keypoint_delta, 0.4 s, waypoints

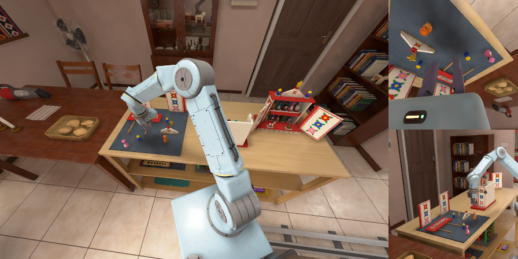R -263 531 472, 0 100 -1, -71 0 -71, 29. Base. Head -19 49. Camera 710, 0 76 65, 100 0 0

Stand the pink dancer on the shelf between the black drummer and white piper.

R388554473480501513520501489 B500500500
